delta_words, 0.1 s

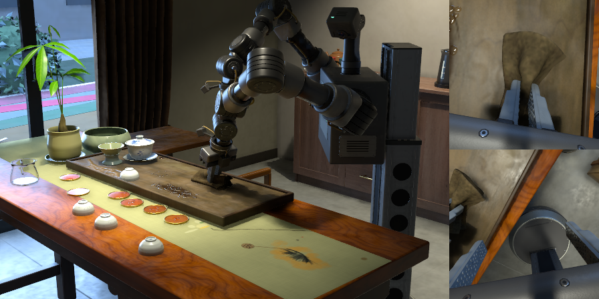R 14 484 2108, 0 100 0, 4 0 100, 110. L -42 614 1956, -19 91 36, 82 -6 57, 13. Camera 651, 0 26 97, 100 1 0

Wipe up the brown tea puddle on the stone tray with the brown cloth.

R left 1 L left 23 down 2 near 17 tipaway 0 close 6
